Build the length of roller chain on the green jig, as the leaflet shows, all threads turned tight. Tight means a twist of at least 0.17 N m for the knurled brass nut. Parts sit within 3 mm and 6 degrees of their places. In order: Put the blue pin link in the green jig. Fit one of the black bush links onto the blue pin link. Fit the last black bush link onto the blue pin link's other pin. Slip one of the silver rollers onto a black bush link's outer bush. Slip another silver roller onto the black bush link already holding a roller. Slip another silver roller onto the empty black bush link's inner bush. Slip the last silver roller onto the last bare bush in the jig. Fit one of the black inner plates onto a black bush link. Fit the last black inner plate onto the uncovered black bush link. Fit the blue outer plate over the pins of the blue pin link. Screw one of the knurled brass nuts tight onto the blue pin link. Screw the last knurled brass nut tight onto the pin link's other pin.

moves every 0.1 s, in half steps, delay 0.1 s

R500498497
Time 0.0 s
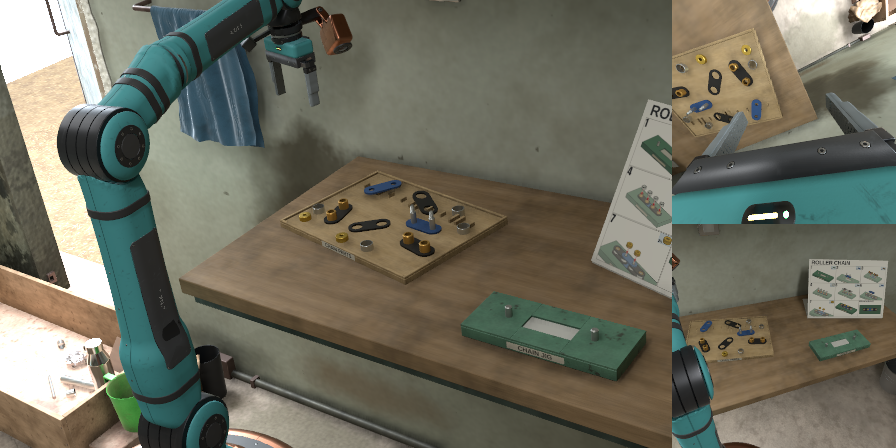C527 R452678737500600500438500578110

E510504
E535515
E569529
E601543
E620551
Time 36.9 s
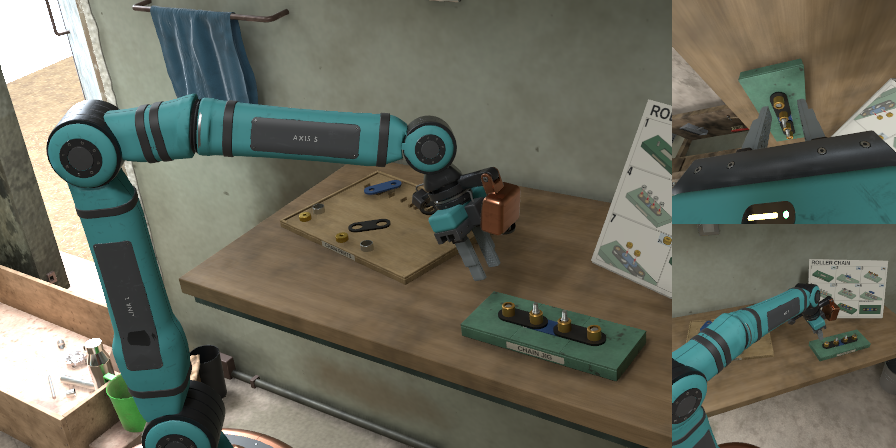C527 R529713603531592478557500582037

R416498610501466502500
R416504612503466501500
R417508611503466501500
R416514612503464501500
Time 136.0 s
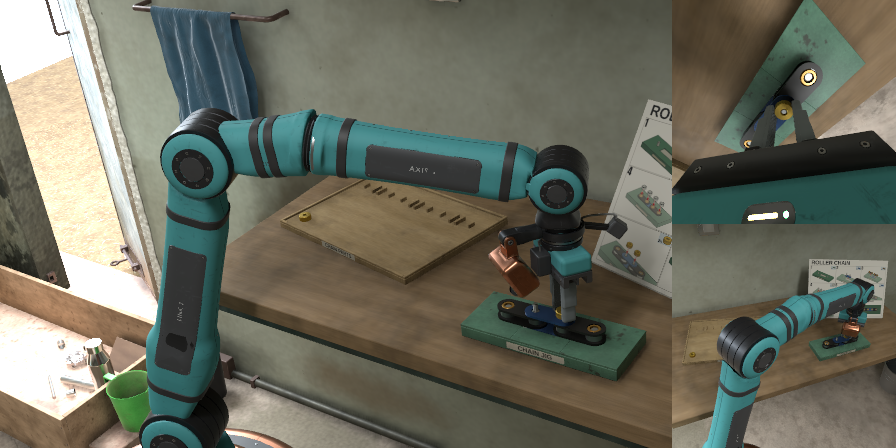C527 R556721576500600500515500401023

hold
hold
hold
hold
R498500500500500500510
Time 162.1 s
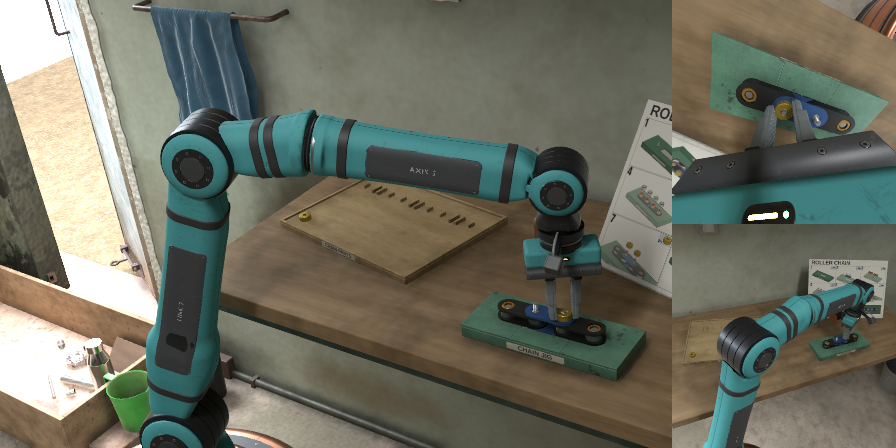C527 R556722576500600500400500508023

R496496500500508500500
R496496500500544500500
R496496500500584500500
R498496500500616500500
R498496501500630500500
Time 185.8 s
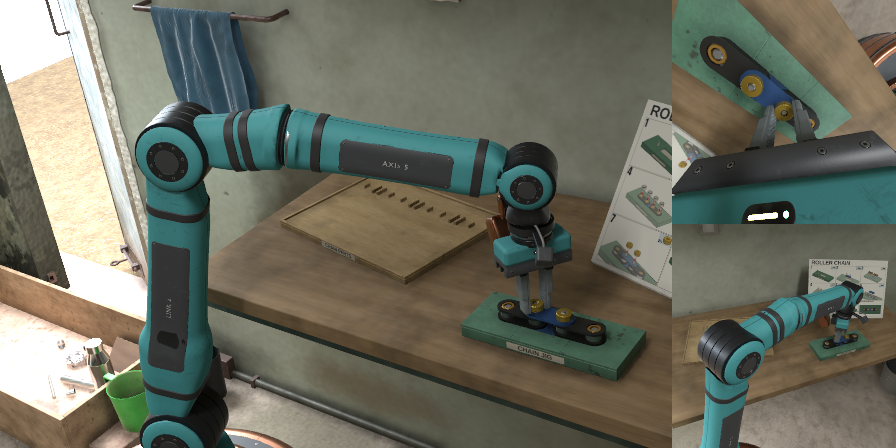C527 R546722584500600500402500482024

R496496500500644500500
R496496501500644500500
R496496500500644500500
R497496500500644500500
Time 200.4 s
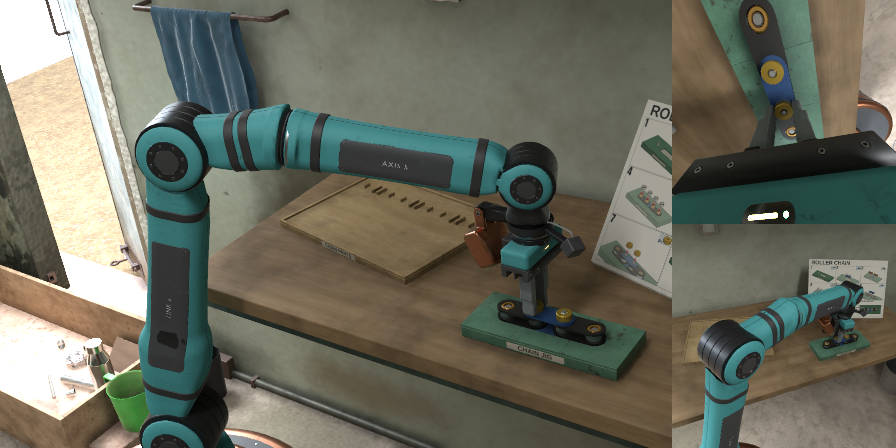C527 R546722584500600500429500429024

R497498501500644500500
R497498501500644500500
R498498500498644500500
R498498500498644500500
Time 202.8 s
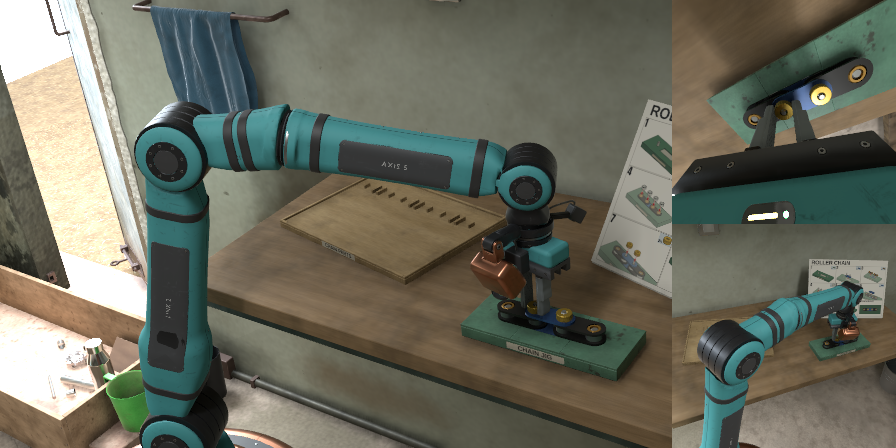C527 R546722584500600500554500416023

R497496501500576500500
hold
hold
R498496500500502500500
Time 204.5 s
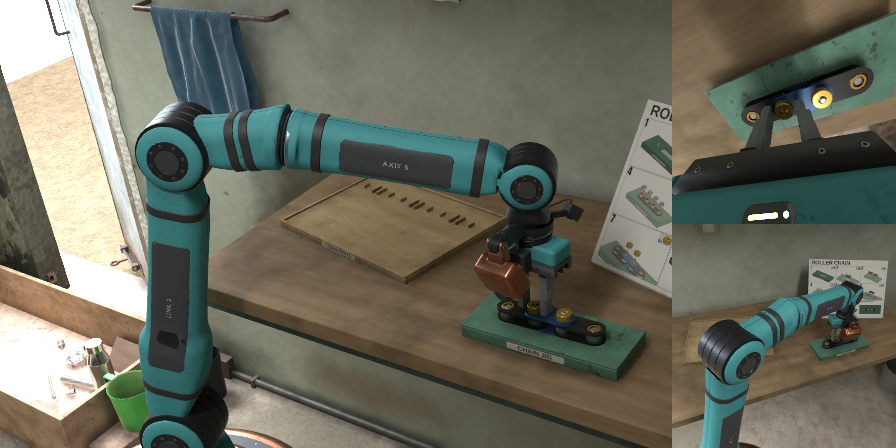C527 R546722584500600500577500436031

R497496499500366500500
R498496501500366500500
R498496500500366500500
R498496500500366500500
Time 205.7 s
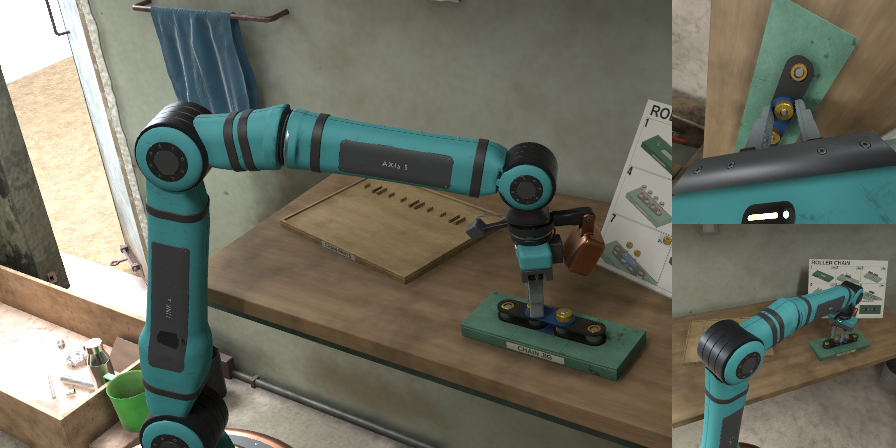C527 R546722584500600500495500600031

R498496500502366500500
R498496499502364501500
R497496501500364500500
R497498500500364500500
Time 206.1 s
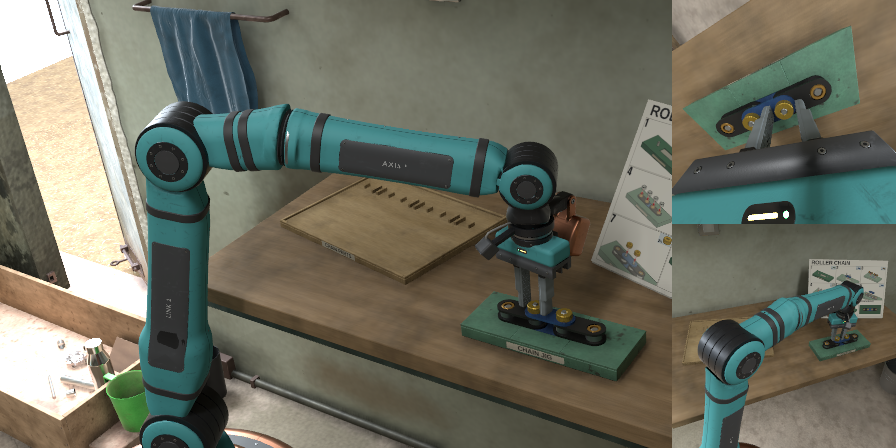C527 R546722584500600500427500568031

R496498501500372500500
R497498499500408500500
hold
R498496500
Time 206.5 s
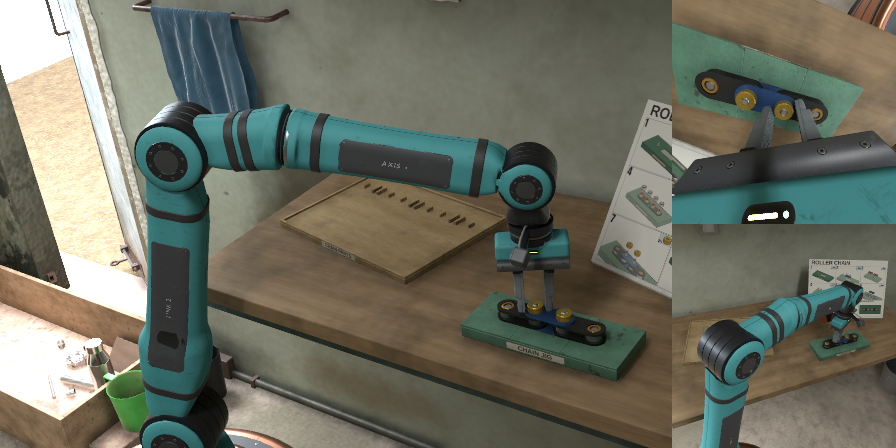C527 R546722584500600500400500509031

R498496500500496500468
hold
hold
hold
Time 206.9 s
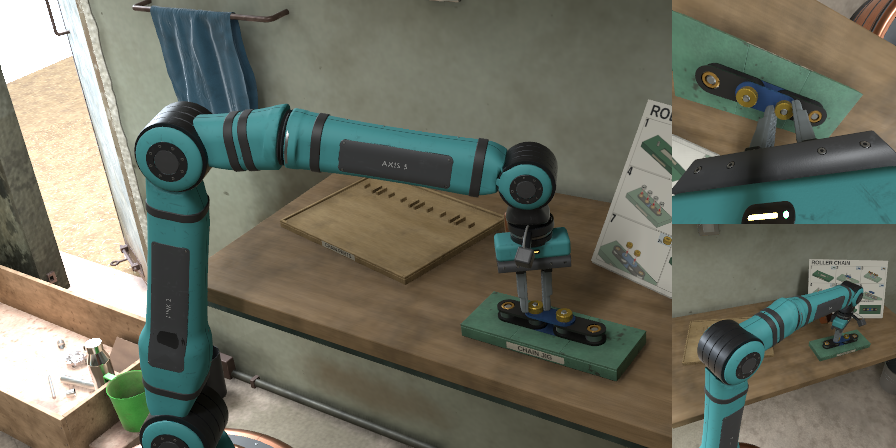C527 R546722584500600500400500505023

R496498500500508500500
R496498500500544500500
R496498500500584500500
R498498500500616500500
R498496500500630500500
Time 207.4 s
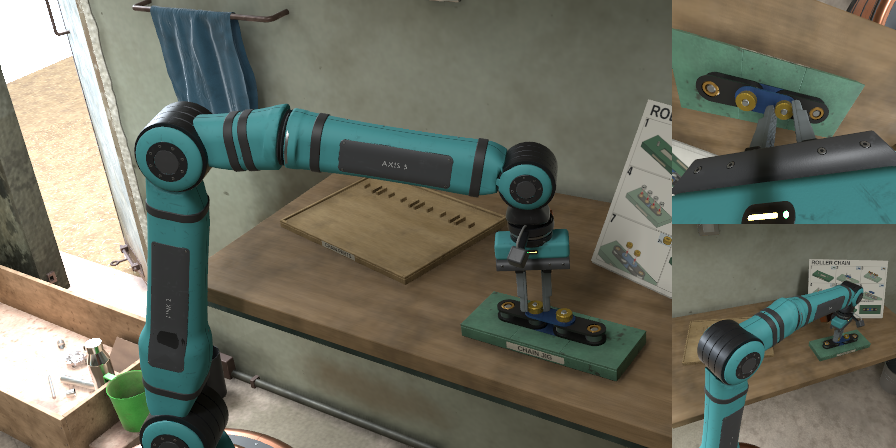C527 R546722584500600500403500524023

R498498501500634500500
R498498501500634500500
R497496500500634500500
R497496501500634500500
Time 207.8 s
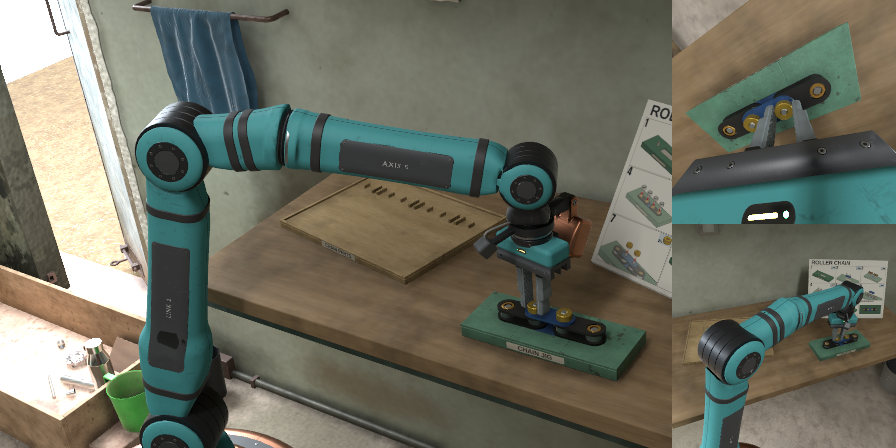C527 R546722584500600500445500584023

R497496501500636500500
R498496500498636500500
R498496500498636498500
R498496500498634498500
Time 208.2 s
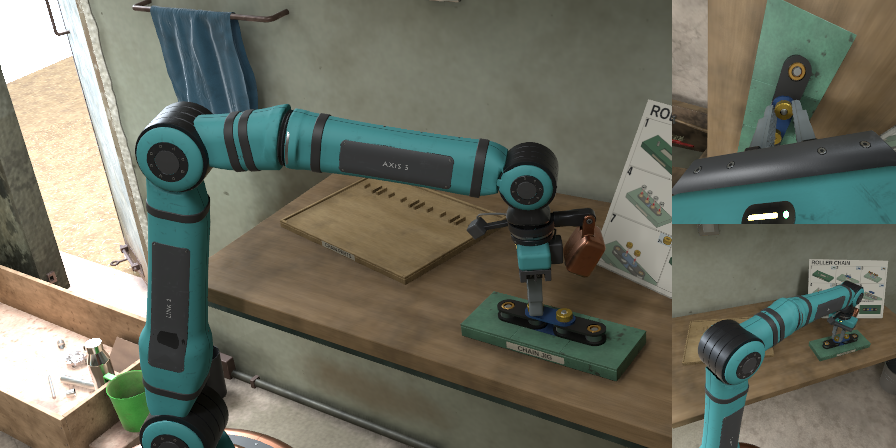C527 R546722584500600500519500598023

R497496499499634498500
R497496499500634500500
R497496500500636500500
R497496500499636502500
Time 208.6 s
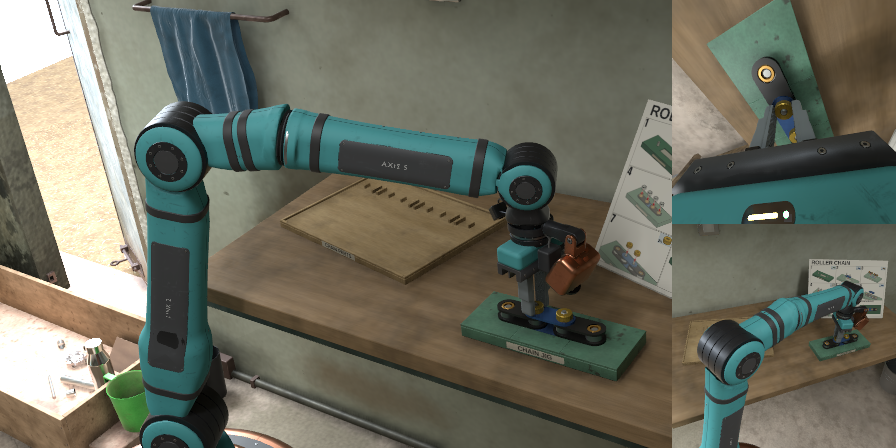C527 R546722584500600500582500557023

R497496501500636500500
R498496500500634500500
R496496500500636500500
R496496501500636500500
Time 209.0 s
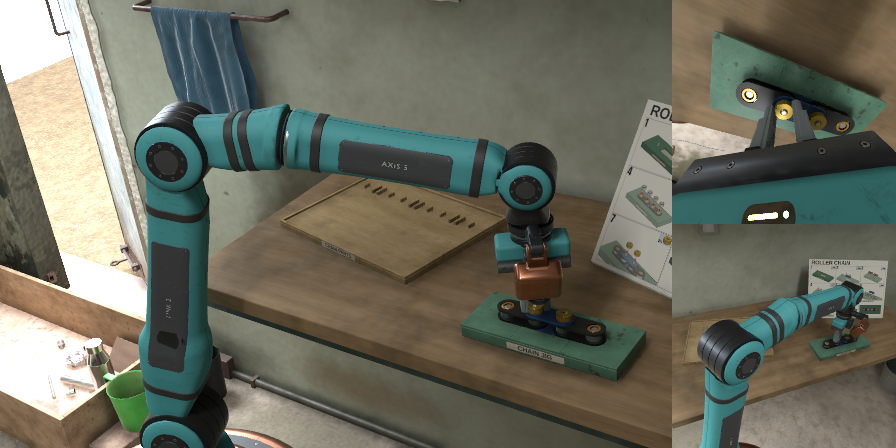C527 R546722584500600500599500484024

R496496499500636500500
R496498500501636502500
R497498500501636501500
R497498500500630500500
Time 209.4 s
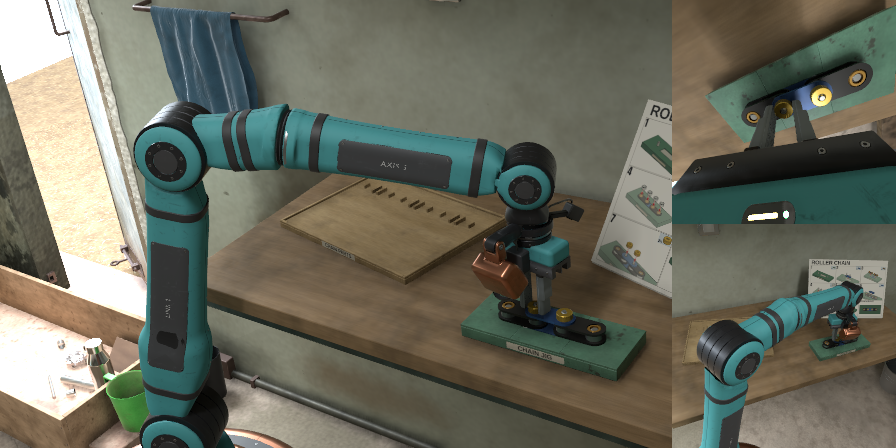C527 R546722584501600500560500420025

R500498500500594500500
hold
hold
hold
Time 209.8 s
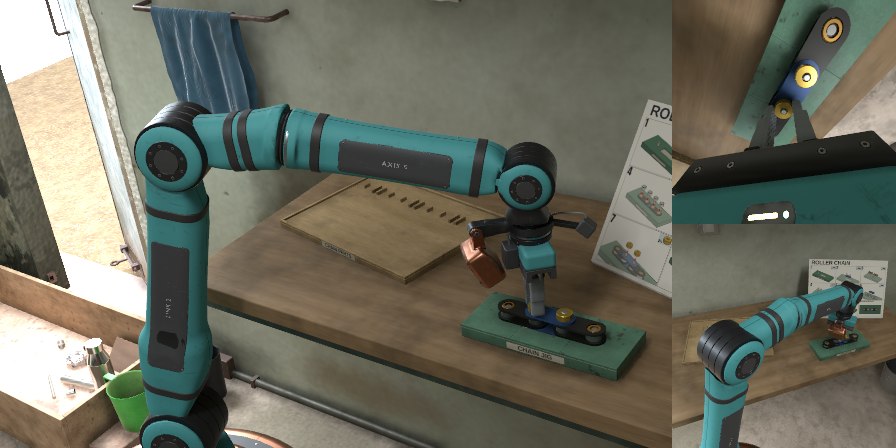C527 R546722584500600500506500400024

hold
hold
R496498500500500500510
hold
hold
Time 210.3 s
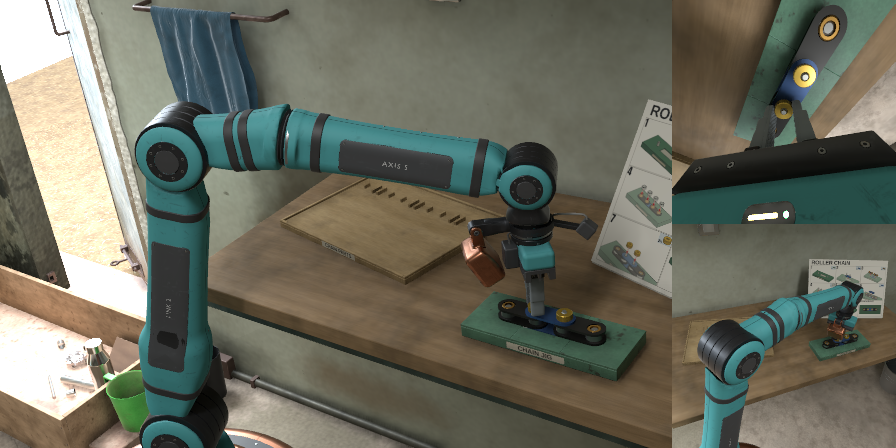C527 R546722584500600500504500400029

R498496500
R498492500500492500500
R498482500500480500500
R498472500500458500500
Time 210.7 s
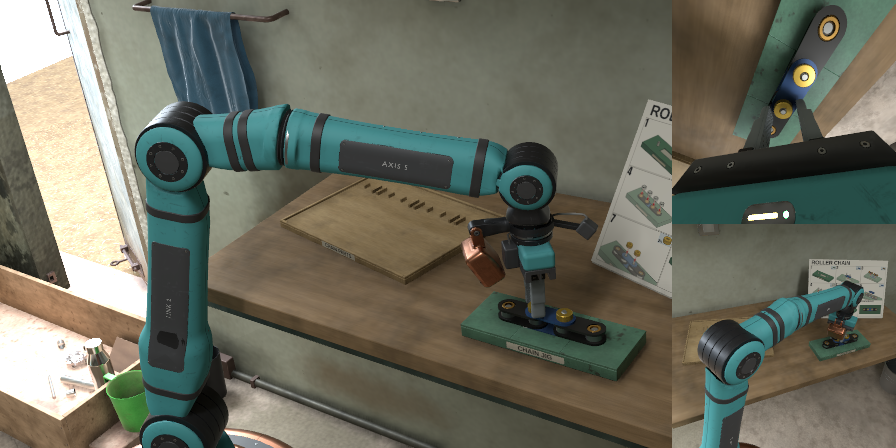C527 R546722584500600500506500400034

R500462498500438500500
R503462496500422500500
R510472492500414500500
R515484488501410498500
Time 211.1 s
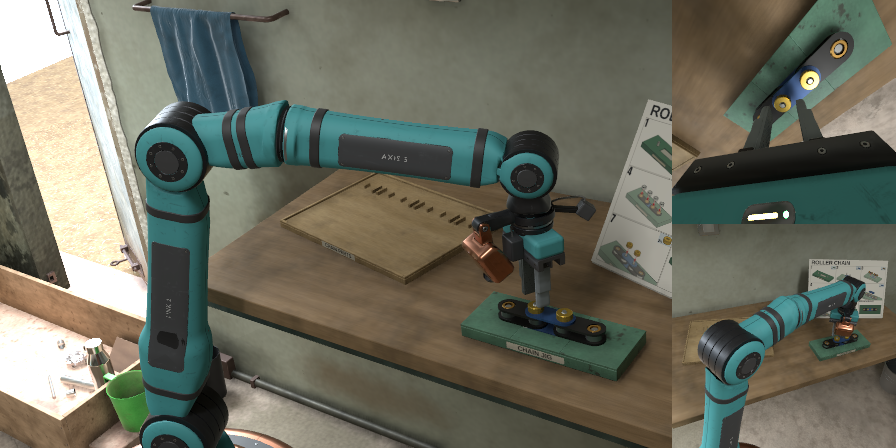C527 R547716583500600500539500408034

R517494484500410500500
R518496484500410500500
R517496483499410499500
R519496486499410498500
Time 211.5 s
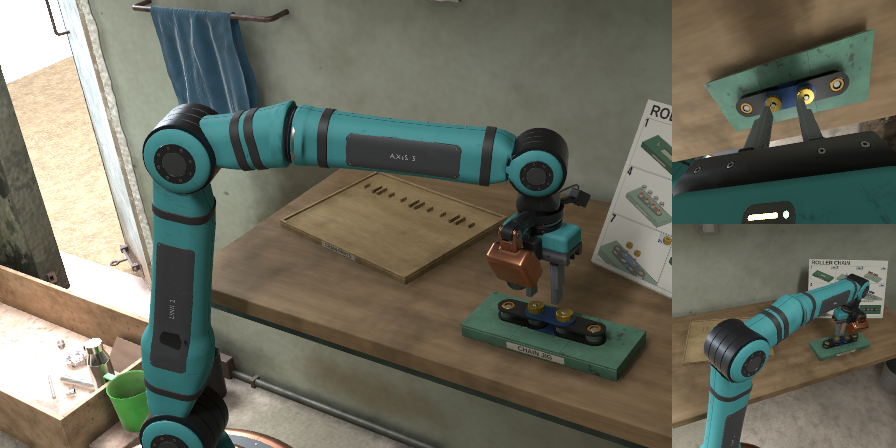C527 R550715581499600500576501434034

R519496485501410497500
R519496484500410500500
R518498483500410500500
R516496487500418500500
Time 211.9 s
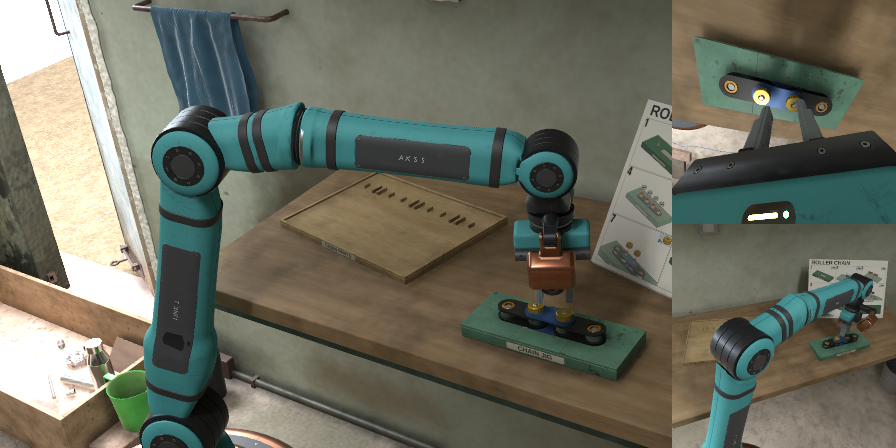C527 R554715578500600500599500487034

R513496489500432498500
R508496492500454498500
R505498495500474500500
R500498498500490500500
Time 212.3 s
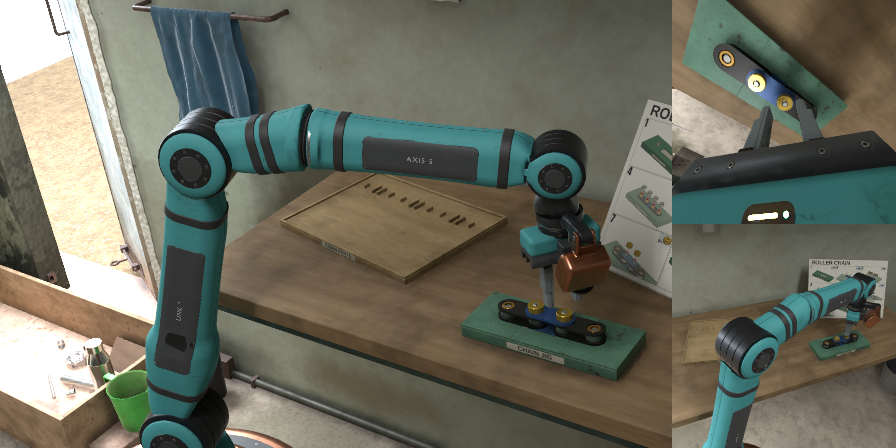C527 R556715576500600500597500524034

hold
hold
hold
R498504499
R496512499
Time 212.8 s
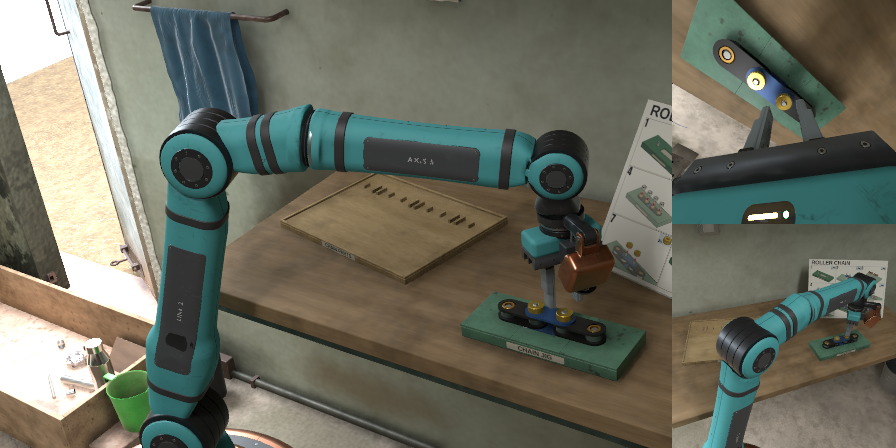C527 R556715576500600500597500526034

R496524499
R496530499
R498528499
R498520499
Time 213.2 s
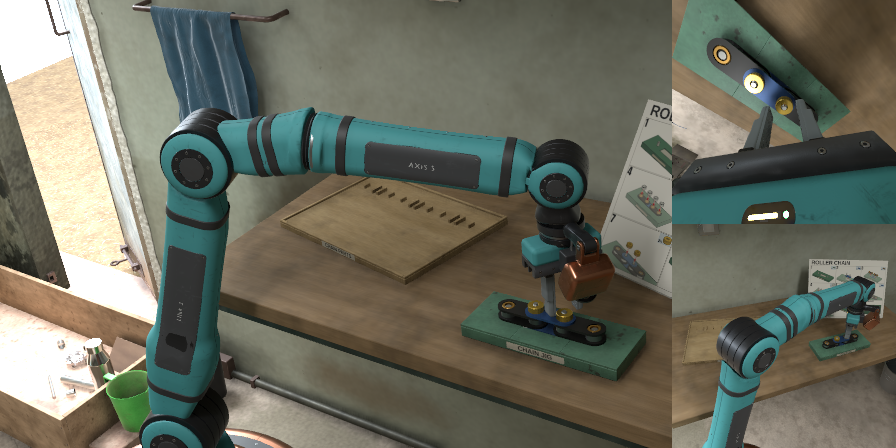C527 R556720576500600500597500526034

hold
hold
hold
R498498501500500500466
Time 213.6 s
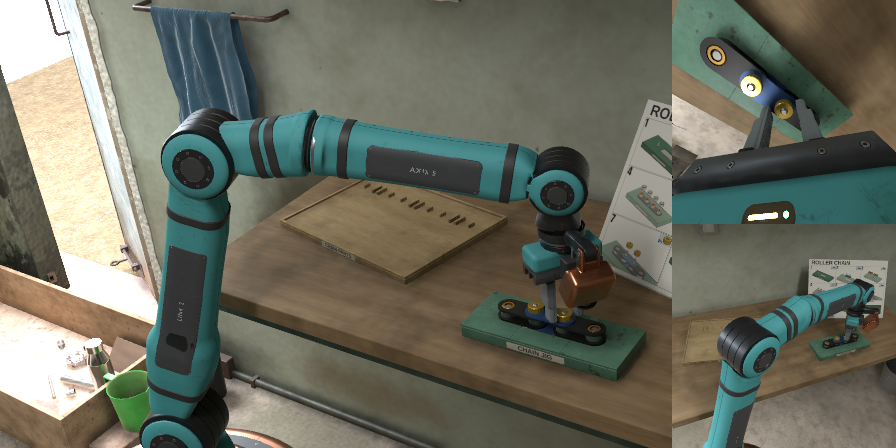C527 R556722576500600500597500526034

hold
hold
hold
R496498499500508500500
R496498499500546500500
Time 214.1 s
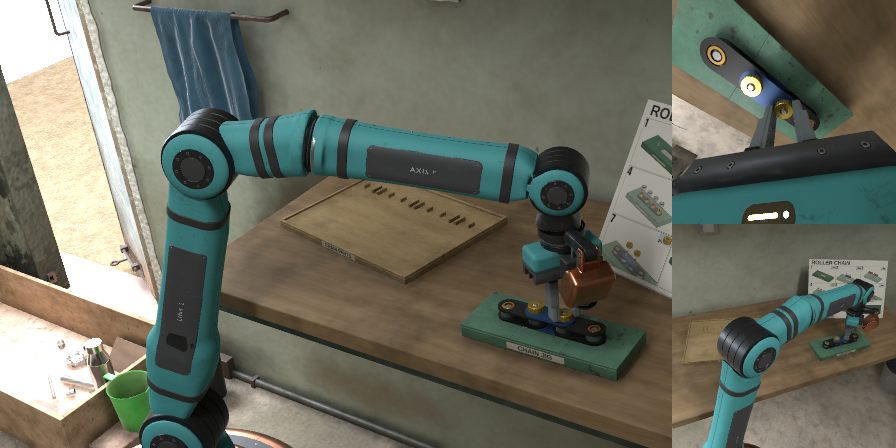C527 R556722576500600500597500526024

R496498499500590500500
R496496499500626500500
R498496500500640500500
R498496500500646500500
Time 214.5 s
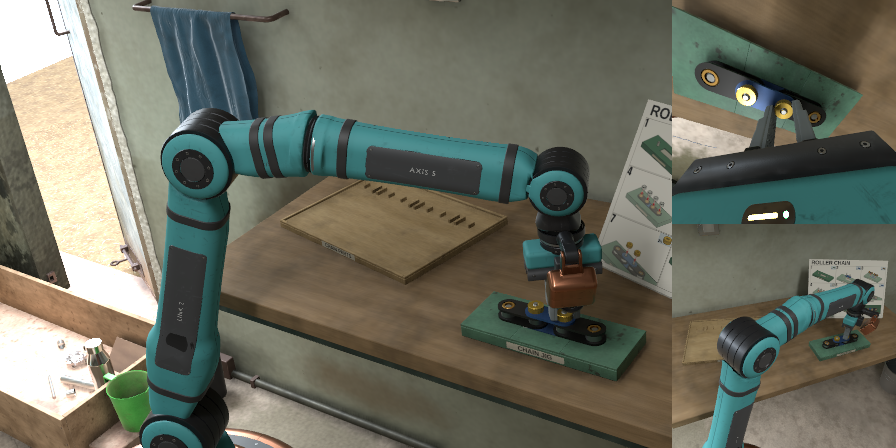C527 R556722576500600500599500487024

R498496501500646500500
R498496501500646500500
R499496501500638500500
R497496500500602500500
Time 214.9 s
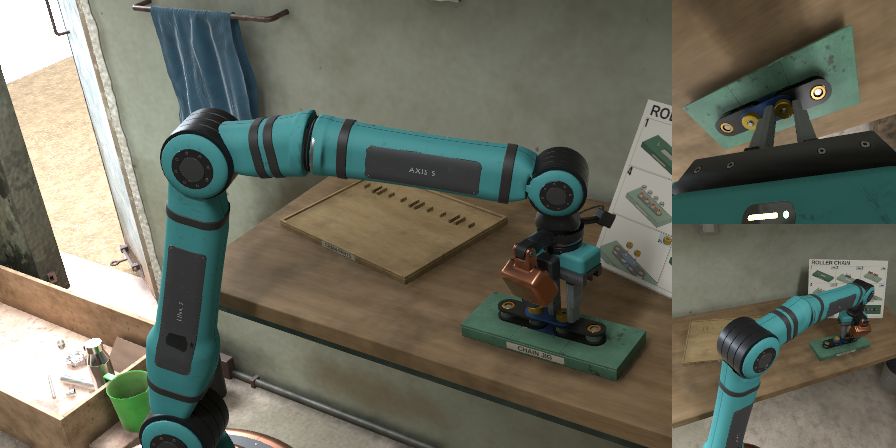C527 R556722576500600500558500419025

hold
hold
hold
hold
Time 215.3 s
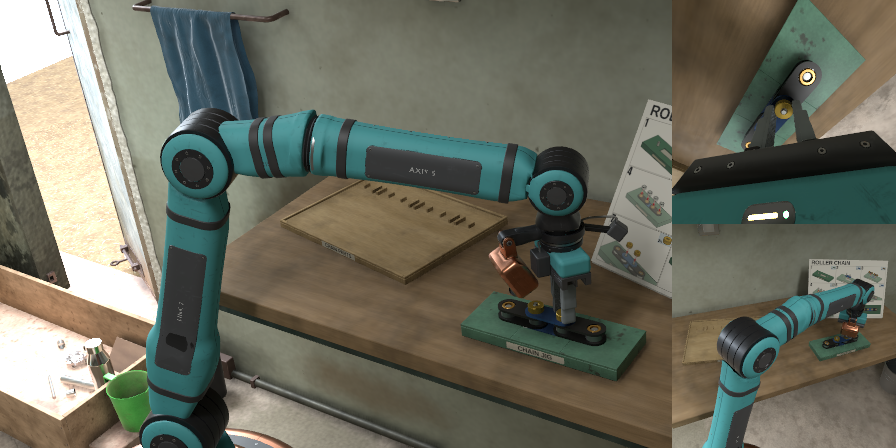C527 R556722576500600500518500402024

hold
R498498500500502500511
hold
hold
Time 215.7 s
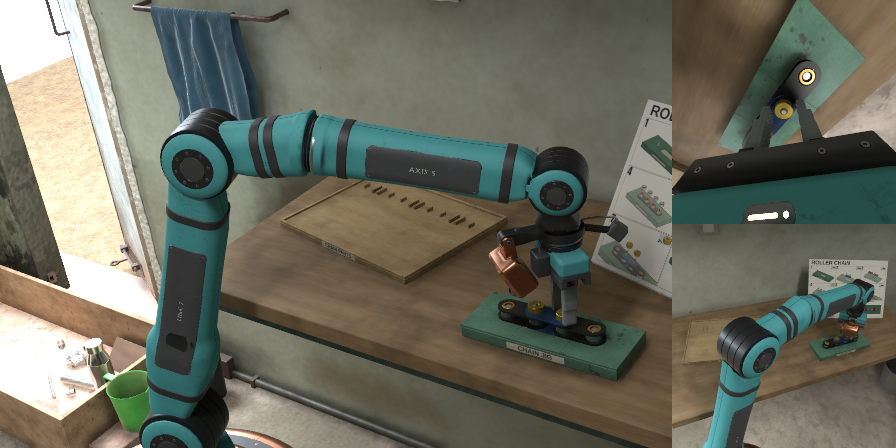C527 R556722576500600500518500402035

hold
R498492502
R498486502
R498472500
R496456499
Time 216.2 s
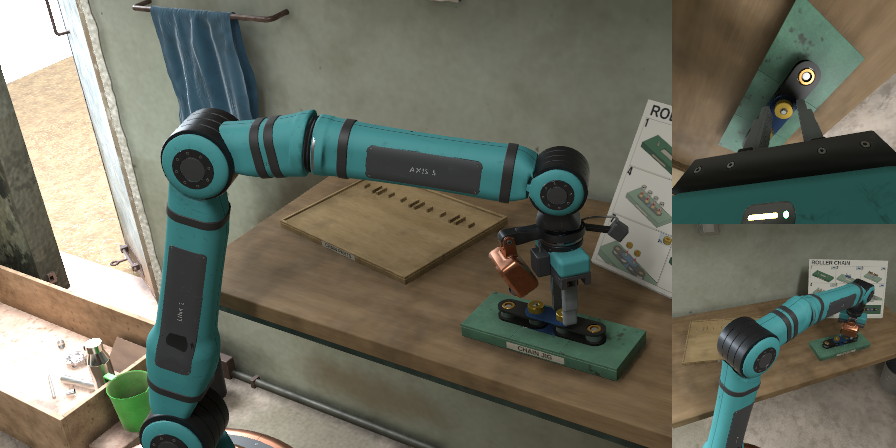C527 R556721576500600500517500401035

R496436499500500500525
R498420502
R498412502
R498408500
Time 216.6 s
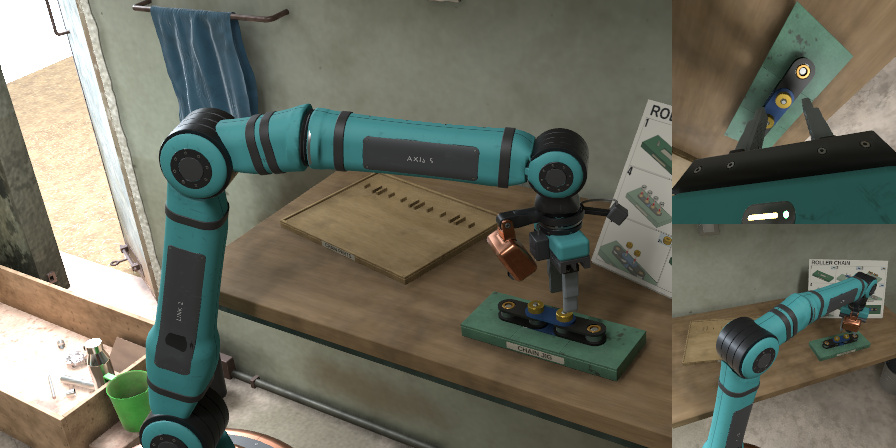C527 R556713576500600500517500401059

R498418500
R496434499
R498458500
hold
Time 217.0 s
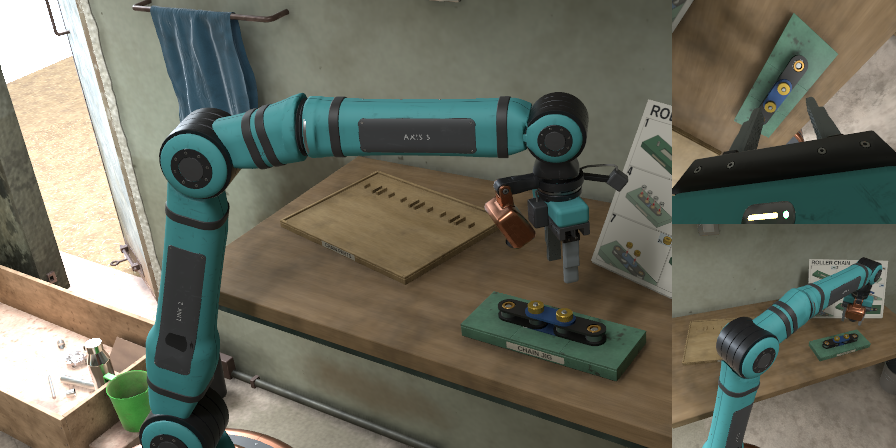C527 R556699576500600500517500401060

R498490500
hold
R496496501
hold
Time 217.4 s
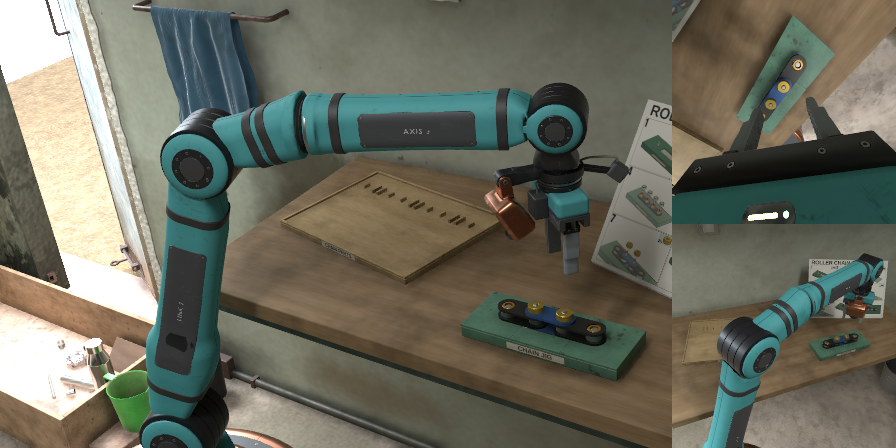C527 R556697576500600500517500401060

hold
hold
hold
hold
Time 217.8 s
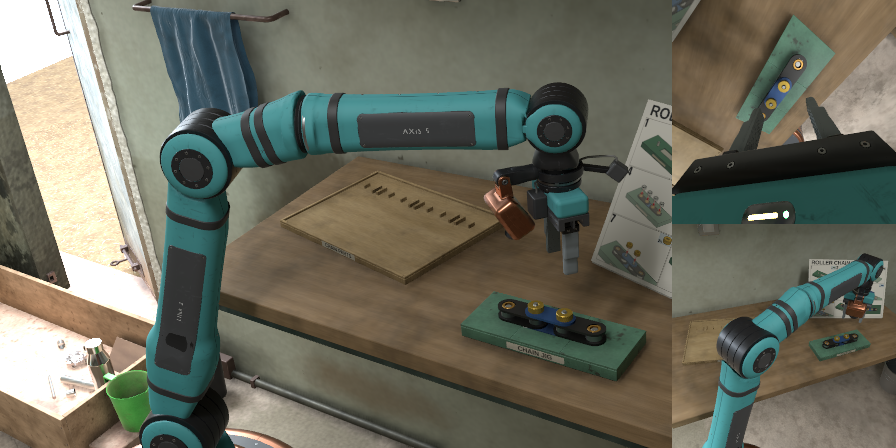C527 R556697576500600500517500401060

hold
hold
hold
hold
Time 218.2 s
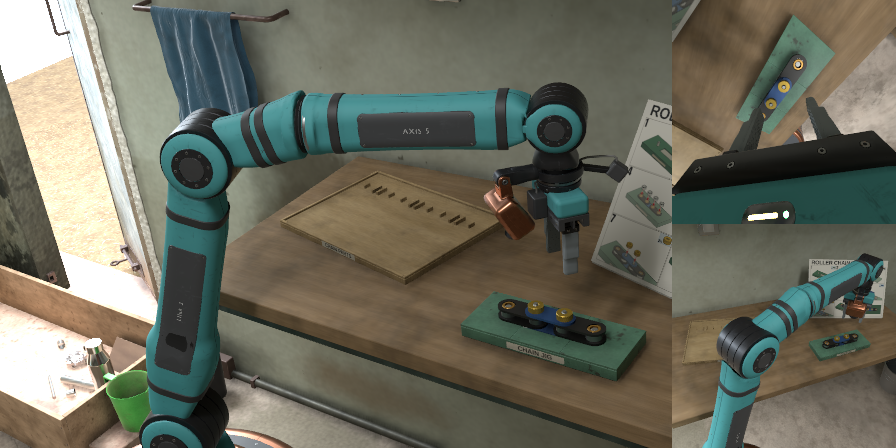C527 R556697576500600500517500401060

done
